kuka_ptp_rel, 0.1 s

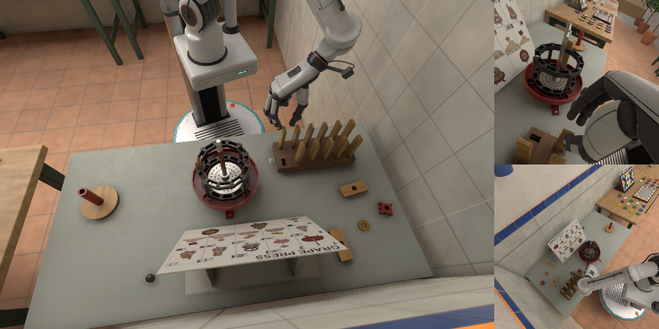R joints -33 22 108 -62 90 134, 535 122 188, 25 -8 -97, -28 -96 1, 25, tips 21 43 176, 34 89 178, 9 90 178, -14 57 94, -31 55 85. Torso joints 501. Base. Camera 945 -193 806, -44 19 -88, 39 92 0

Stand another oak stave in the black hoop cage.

PTP_REL {A1 -0.02, A2 0.04, A3 0.02, A4 0.02, A5 -0.06, A6 0.07}
GRIP(25.1)
SET_index({index_x 0.0, index_y -1.0, index_z 0.0})
